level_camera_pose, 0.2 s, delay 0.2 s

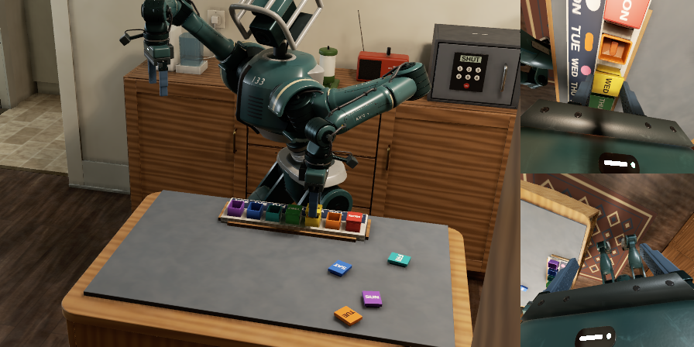R -272 609 1863, 0 100 0, -38 0 92, 110. L 162 831 1569, -1 100 0, -22 0 -98, 47. Base. Camera 905, 1 43 90, 100 -3 0
R432652716500600500462500592110 L540708642499600500478500402047 B500500500

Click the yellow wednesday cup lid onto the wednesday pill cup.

L540711642499600500478500402037
